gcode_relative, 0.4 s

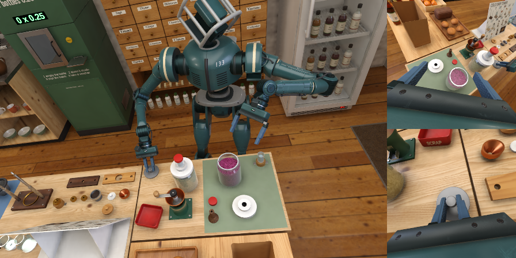R 465 -308 27, 62 18 -76, 26 -97 -1, 23. L 442 195 316, 67 -38 -64, -50 -87 -1, 110. Base. Camera 1124 272 1116, -64 -27 -72, -21 96 -17

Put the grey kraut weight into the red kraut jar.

T1 G91 G1 X-5.1 Y8.5 Z40.9 A0.1 B0.1 C2.3 S0.3
